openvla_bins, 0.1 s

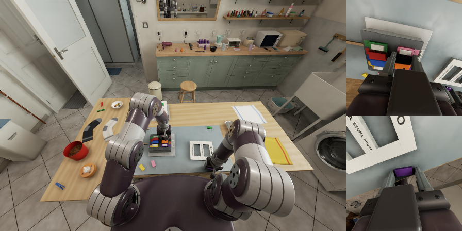R 250 356 780, 0 65 76, 98 16 -14, 56. L -63 161 863, 0 65 76, 100 -3 3, 44. Base. Camera 851, 0 -65 -76

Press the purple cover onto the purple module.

128 129 128 128 128 128 90 129 127 128 128 128 128 90 128 128 128
